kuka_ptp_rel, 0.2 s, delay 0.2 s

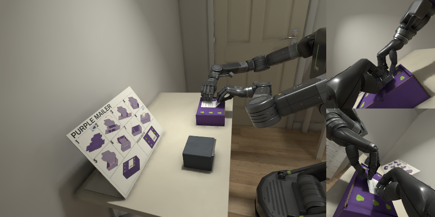R joints 61 32 -59 72 123 -56 -71, 551 -47 902, 6 53 -84, 11 84 54, 0, tips 16 43 123, 21 56 125, 4 55 126, -12 56 122, -28 58 110. L joints 70 15 -101 111 -18 -98 97, 498 -30 914, 71 -1 -71, -71 2 -71, 0, tips 15 -39 124, 21 -51 125, 4 -50 125, -13 -48 121, -28 -49 109. Torso joints 274. Base. Camera 409 942 1382, 37 -81 -45, -93 -34 -14

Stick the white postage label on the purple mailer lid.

R: GRIP(12.3)
R: SET_thumb({thumb_x -1.1, thumb_y -2.6, thumb_z 0.2})
L: GRIP(1.8)
L: SET_thumb({thumb_x 0.0, thumb_y 2.5, thumb_z 0.1})
L: SET_index({index_x 0.1, index_y -2.1, index_z -0.2})
L: SET_middle({middle_x 0.0, middle_y -1.6, middle_z -0.2})
L: SET_ring({ring_x -0.1, ring_y -1.6, ring_z 0.2})
L: SET_little({little_x 0.1, little_y -2.7, little_z 0.0})
